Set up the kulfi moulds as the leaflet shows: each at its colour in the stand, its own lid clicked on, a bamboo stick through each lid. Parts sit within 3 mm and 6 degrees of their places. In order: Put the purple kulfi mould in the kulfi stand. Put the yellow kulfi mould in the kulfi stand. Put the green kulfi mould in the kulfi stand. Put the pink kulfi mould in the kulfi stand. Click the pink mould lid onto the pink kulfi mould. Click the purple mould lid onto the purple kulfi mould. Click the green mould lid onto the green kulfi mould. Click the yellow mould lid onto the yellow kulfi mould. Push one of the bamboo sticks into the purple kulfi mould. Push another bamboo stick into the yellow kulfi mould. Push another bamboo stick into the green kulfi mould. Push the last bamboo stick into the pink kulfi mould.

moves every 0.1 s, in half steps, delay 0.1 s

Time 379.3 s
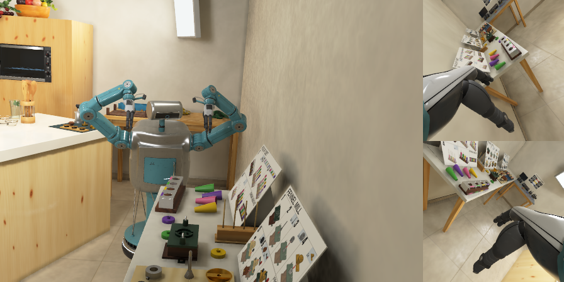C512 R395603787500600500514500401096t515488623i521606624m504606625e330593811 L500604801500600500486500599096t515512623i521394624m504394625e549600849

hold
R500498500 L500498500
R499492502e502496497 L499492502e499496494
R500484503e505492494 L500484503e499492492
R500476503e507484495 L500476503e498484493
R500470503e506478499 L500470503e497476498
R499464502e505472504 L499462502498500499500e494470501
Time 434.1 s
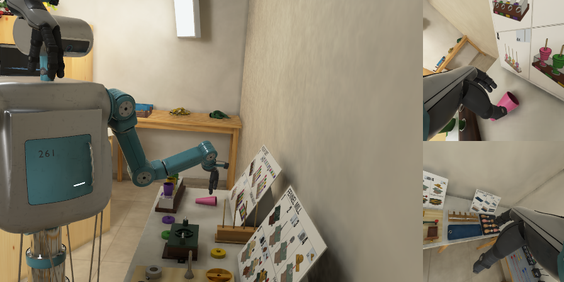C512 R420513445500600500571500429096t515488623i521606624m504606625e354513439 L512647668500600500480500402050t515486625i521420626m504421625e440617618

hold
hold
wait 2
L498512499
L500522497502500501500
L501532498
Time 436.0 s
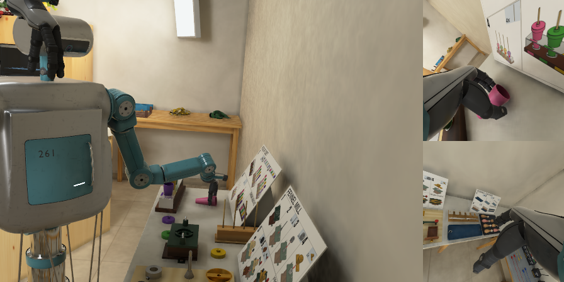C512 R420513445500600500571500429096t515488623i521606624m504606625e354513439 L511660667499600500480500402049t515485625i521421626m504421625e439618616

Lt500495500i500507500m500505500
Lt500496500i500507500m500505500
Lt500501500i500502499m500505500
Lm500505500
Lt500494499i500507499m500501500
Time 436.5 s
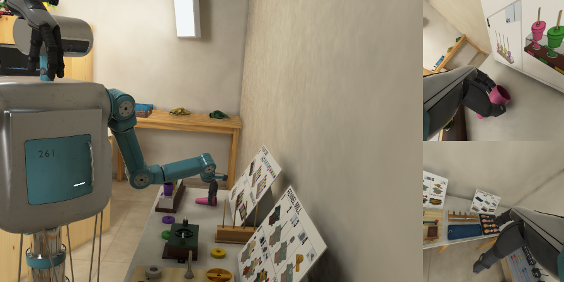C512 R420513445500600500571500429096t515488623i521606624m504606625e354513439 L511660667499600500480500402038t515481625i521428626m504429626e439618616

Lt501485497i500511498m500502499
Lt502477495i499515497m500504498
L502494501t502476494i499515496
L502482501t502478495m500505498
L500458503500500497500i500516496
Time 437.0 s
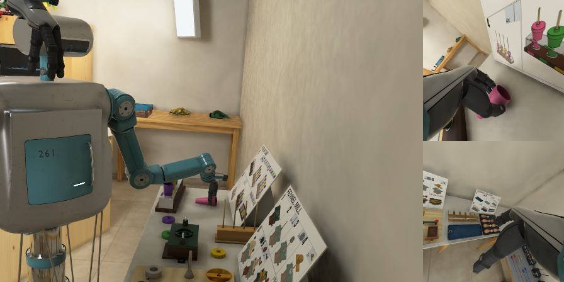C512 R420513445500600500571500429096t515488623i521606624m504606625e354513439 L511659667499600500480500402035t515480624i521430626m504430625e439618616

L501436506498500493500
L503418515497500485500
L507406526495500474500e497492520
L501410534494500465500e490494520
L490426535494500462500
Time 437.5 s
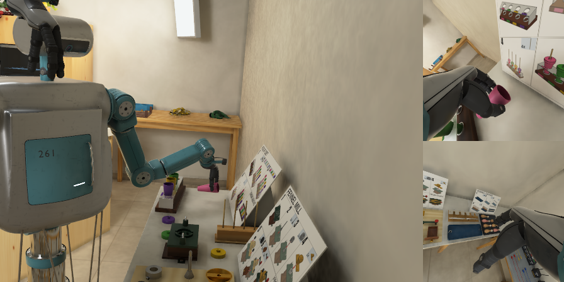C512 R420513445500600500571500429096t515488623i521606624m504606625e354513439 L513639671514599498480500402035t514480624i522430626m504430625e438616620

L479448534491500463500
L472462536491500463500
L466472537494498462500
L460478538494498462500
L457484535492500461500
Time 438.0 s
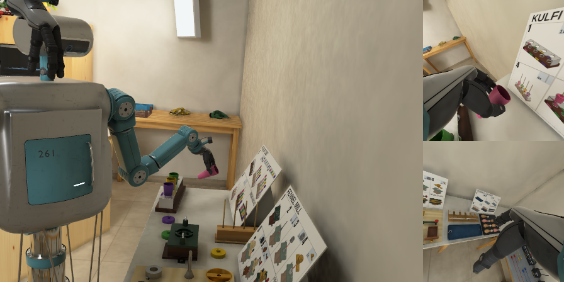C512 R420513445500600500571500429096t515488623i521606624m504606625e354513439 L508627681547588491481500402035t514480624i522430626m504430625e430618618

L454488536492500461500t504478495m501506498
L454492536494500462500
L452496536494498462500
L450498535494498462500
L447500535494500462500
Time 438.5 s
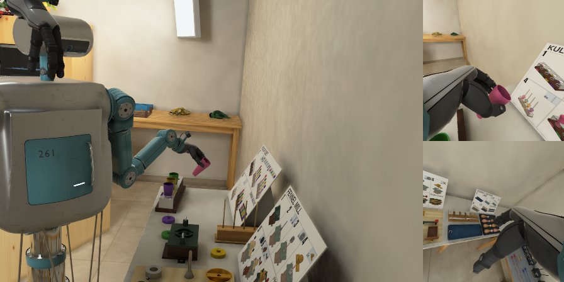C512 R420513445500600500571500429096t515488623i521606624m504606625e354513439 L497624690574566486481500402035t515480624i522430626m505431625e419620615

L444504535492500461500
L439508536491500463500
L434512535491500463500
L427518535492498461500
L427522532494498465500
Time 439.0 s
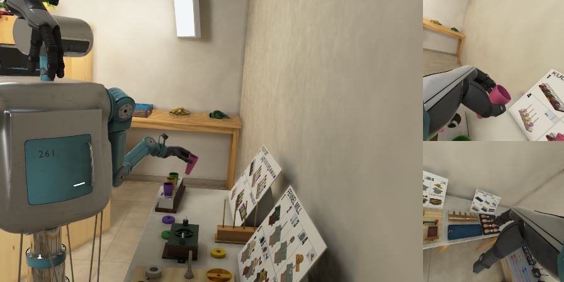C512 R420513445500600500571500429096t515488623i521606624m504606625e354513439 L482624699592536483482500402035t515480624i522430626m505431625e411619616

L433522527495498471500
L447518519497500478500
L463516512497500485500
L479510507498500493500
L492504504
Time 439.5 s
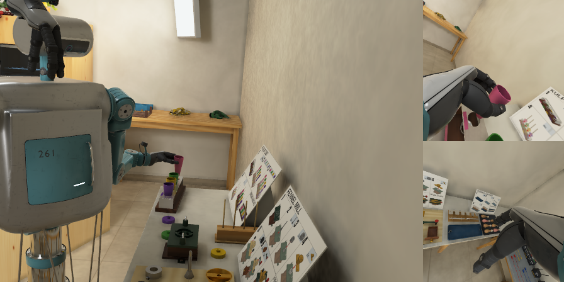C512 R420513445500600500571500429096t515488623i521606624m504606625e354513439 L467628705597515483483500402035t515480624i522430626m505431625e410617618

L499500502500500500500
hold
hold
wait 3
L499514502497500500500
L497530500496500499500
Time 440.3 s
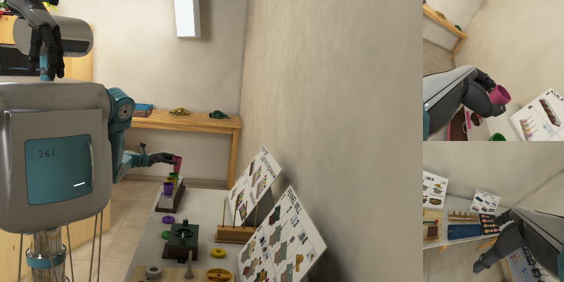C512 R420513445500600500571500429096t515488623i521606624m504606625e354513439 L467629705597514483483500402035t515480624i522430626m505431625e410617619

L499542502
L500546500
L501546498
L500540500
L500530500499500502500
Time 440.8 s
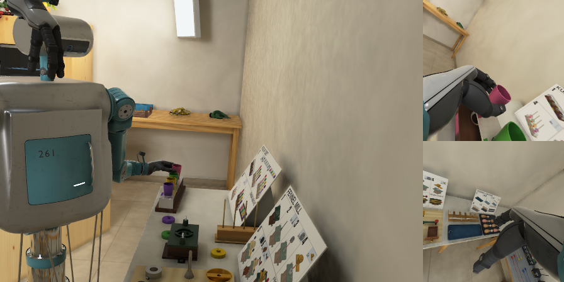C512 R420513445500600500571500429096t515488623i521606624m504606625e354513439 L467641705598513483483498402035t515480624i522430626m505431625e413617621

L500520500
L500510500
hold
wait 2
Lt502489498i499508498m500503499
Lt500499500i500501500m500501500
